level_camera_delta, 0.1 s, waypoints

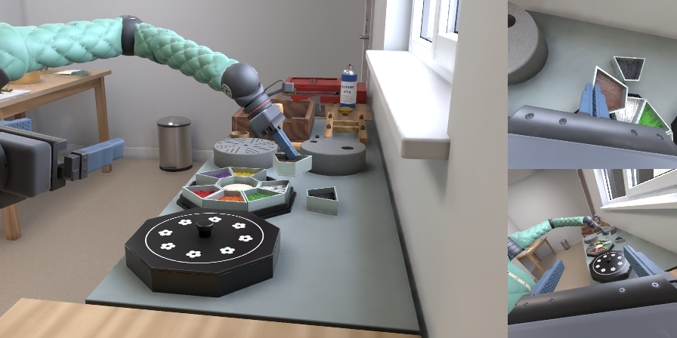R -207 143 562, 31 7 95, 94 12 -31, 110. L 89 344 1206, 58 80 -16, -26 0 -97, 2. Camera 437, 0 30 95, 100 0 0

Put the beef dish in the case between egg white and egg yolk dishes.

R500501500500500500500 L490501500500527500498
